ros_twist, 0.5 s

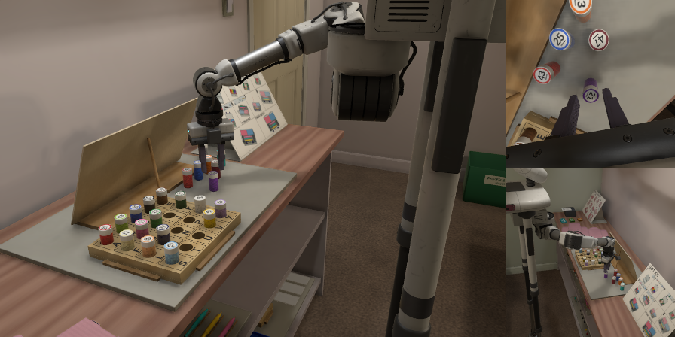R 625 -198 82, 0 -1 -100, -78 -62 1, 36. Base. Camera 188 767 525, 29 -87 -39, -95 -31 -1

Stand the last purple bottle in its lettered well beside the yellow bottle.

twist: {linear: {x: 0.000, y: 0.001, z: -0.041}, angular: {x: 0.00, y: 0.00, z: 0.01}}
gripper: {position: 0.020}
cmd_vel: {linear: {x: 0.000, y: 0.000}, angular: {z: 0.000}}
